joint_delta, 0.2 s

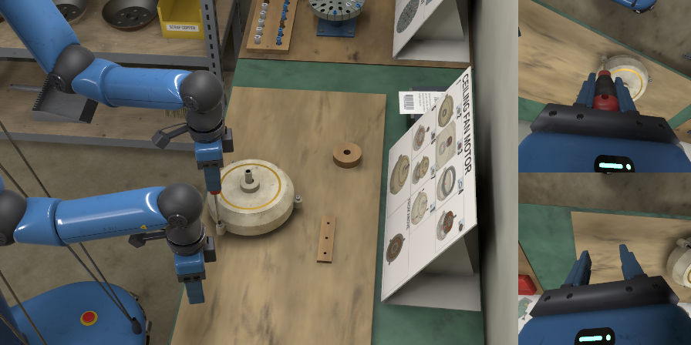R joints 2 9 95 0 -104 -11, 489 -230 139, 0 0 -100, -15 99 0, 52. L joints -28 24 85 0 -109 36, 512 -18 199, 0 0 -100, -13 99 0, 33. Torso joints 828. Base. Camera 717 -1154 1436, -7 68 -73, 100 4 -6

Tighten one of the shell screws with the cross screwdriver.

R500501499500500500500 L500500496501504223467 B500500500
